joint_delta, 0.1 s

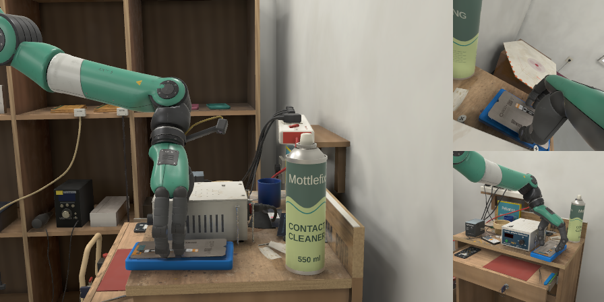R joints -28 47 30 -38 -73 89, 772 242 41, 0 0 -100, 64 -77 0, 54, tips 21 19 153, 30 91 154, 6 96 155. Camera 1382 -284 340, -67 72 -18, 74 68 -2

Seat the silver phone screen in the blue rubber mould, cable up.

R500504488499506505485t501511499i500495499m500496499
